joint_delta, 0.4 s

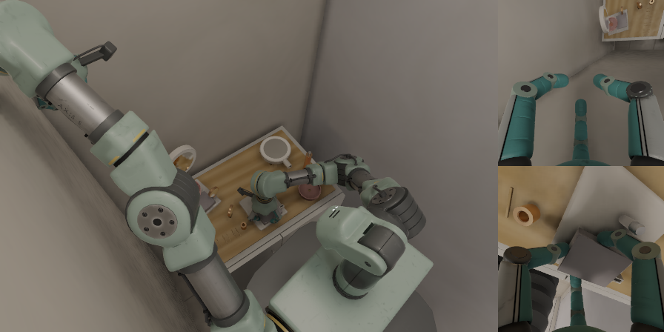R joints 35 33 -61 109 87 -120 -159, 392 -158 38, -1 1 -100, -16 -99 0, 52, tips 0 -25 142, 37 11 145, -36 11 144. L joints 142 -10 124 24 -65 -134 61, 585 153 772, 41 -20 -89, -89 -30 -34, 40, tips 0 28 147, 24 -14 146, -24 -14 147. Torso joints 494. Base. Camera 36 236 1265, 38 -35 -86, -69 -72 -2

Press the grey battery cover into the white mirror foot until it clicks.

R499500500500496501499486t500507498i478493493m521493494 L501499499503500501498501i500500500m500500500 B500500500
